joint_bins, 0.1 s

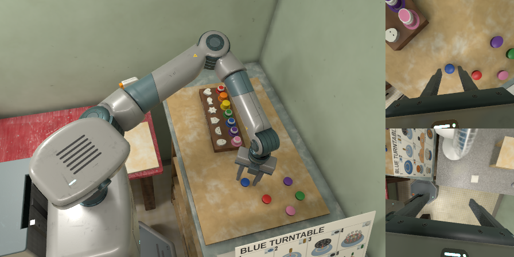R joints 14 134 11 97 138 -106 13, 344 -496 1340, 0 0 -100, 0 -100 0, 128. L joints 105 29 -114 112 -83 70 136, 545 111 905, 0 0 -100, 83 -55 0, 52. Torso joints 667. Base. Camera 167 -302 1888, 19 56 -81, 97 -24 6

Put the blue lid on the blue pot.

128 128 128 128 128 128 128 255 126 128 127 128 126 127 129 103 128 128 128 128
